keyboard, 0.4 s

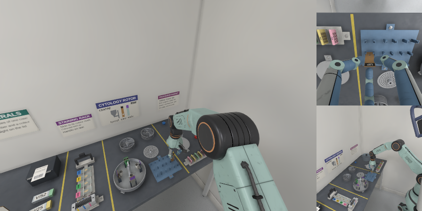R 96 634 505, 0 100 0, -100 0 3, 25, tips 0 -20 146, 18 10 147, -18 10 147. Base. Head -5 30. Camera 720, 0 49 87, 100 0 0

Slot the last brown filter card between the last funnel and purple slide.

> x13 thumb 0 7 1 index -7 -4 0 middle 7 -4 0
